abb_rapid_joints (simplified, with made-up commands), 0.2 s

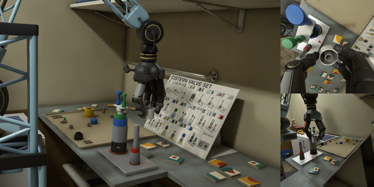R joints 48 18 -40 116 19 48 -43, 141 -554 184, 4 -6 -100, 56 -83 7, 53, tips 0 -36 175, 30 28 177, 0 41 179, -30 28 177. Torso joints 500. Base. Camera -818 -86 447, 89 -41 -19, -40 -91 6
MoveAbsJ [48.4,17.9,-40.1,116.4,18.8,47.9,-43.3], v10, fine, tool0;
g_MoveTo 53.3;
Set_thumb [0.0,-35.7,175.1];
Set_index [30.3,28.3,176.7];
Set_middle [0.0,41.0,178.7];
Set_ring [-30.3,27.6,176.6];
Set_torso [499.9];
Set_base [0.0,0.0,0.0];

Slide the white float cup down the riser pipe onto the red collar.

MoveAbsJ [49.8,14.5,-42.6,119.3,15.8,47.7,-44.0], v300, fine, tool0;
g_MoveTo 38.5;
Set_thumb [0.0,-22.8,172.1];
Set_index [30.3,26.7,176.5];
Set_middle [0.0,23.6,175.6];
Set_ring [-30.3,26.9,176.6];
Set_base [0.0,-0.1,0.0];
